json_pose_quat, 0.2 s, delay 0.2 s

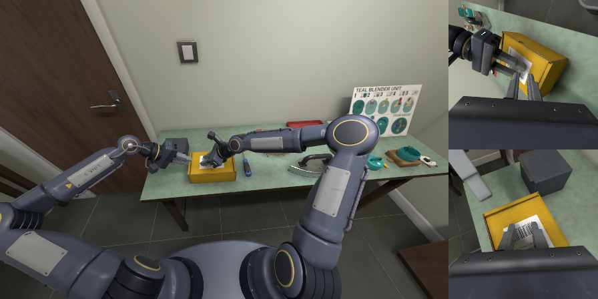R 497 46 95, 26 66 -70, 93 -36 1, 30. L 463 114 142, 15 -75 -64, -13 63 -77, 14. Base. Camera 51 -6 645, 68 -6 -73, -9 -100 0
{"right": {"position": [0.497, 0.046, 0.095], "rotation": [0.215, -0.759, -0.524, -0.321], "gripper": 0.030}, "left": {"position": [0.463, 0.114, 0.142], "rotation": [0.041, -0.091, 0.902, -0.421], "gripper": 0.014}, "base": [0.000, 0.000, 0.000]}

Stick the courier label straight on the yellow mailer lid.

{"right": {"position": [0.477, -0.001, 0.149], "rotation": [0.210, -0.773, -0.503, -0.324], "gripper": 0.070}, "left": {"position": [0.429, 0.122, 0.162], "rotation": [0.082, -0.169, 0.890, -0.416], "gripper": 0.054}}
